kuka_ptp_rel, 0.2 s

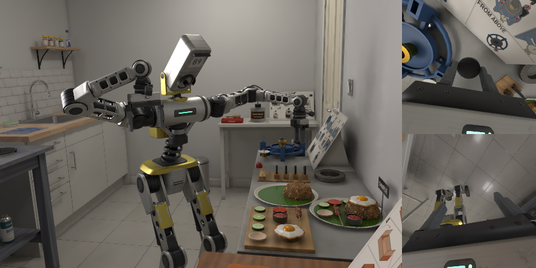R joints 142 69 -105 119 -57 110 -126, 302 -289 325, 0 0 -100, 0 -100 0, 110. L joints 64 107 -71 92 97 -83 54, 263 606 126, 0 1 -100, 93 -36 0, 50. Torso joints 375. Base. Camera 1463 -826 534, -81 55 -19, 56 83 -4

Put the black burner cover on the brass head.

L: PTP_REL {A1 -0.01, A2 -0.10, A3 0.10, A4 -0.12, A5 -0.03, A6 -0.11, A7 -0.02}
L: GRIP(40.2)
SET_base({forward 0.0, left 0.0, turn_left 6.14})
